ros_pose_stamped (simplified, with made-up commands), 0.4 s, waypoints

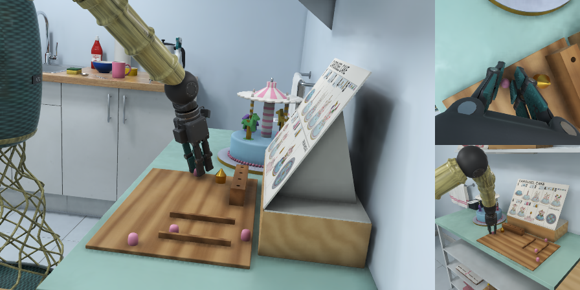R 765 -237 877, 25 23 -94, 69 -73 0, 23. Base. Camera 852 -1409 1244, -4 97 -25, 100 6 8
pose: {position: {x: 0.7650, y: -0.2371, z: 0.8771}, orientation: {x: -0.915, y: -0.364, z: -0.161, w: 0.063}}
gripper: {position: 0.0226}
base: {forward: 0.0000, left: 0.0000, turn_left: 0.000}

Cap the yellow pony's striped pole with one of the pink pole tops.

pose: {position: {x: 0.7655, y: -0.2372, z: 0.8856}, orientation: {x: -0.915, y: -0.364, z: -0.161, w: 0.063}}
gripper: {position: 0.0000}
base: {forward: 0.0001, left: 0.0000, turn_left: 0.000}
